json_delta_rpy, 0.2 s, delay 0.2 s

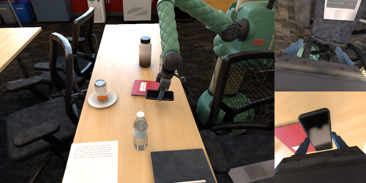R 577 -789 86, -2 -21 -98, 99 -15 1, 75. L 706 -127 147, 0 0 -100, 0 -100 0, 110. Camera 1356 -932 737, -78 2 -63, 3 100 -1

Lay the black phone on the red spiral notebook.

{"right": {"position": {"x": -45.4, "y": -13.7, "z": -0.5}, "rotation": {"roll": 0.0, "pitch": 0.1, "yaw": -0.4}, "grip": 0.56}, "left": {"position": {"x": 0.1, "y": 0.4, "z": 0.0}}}
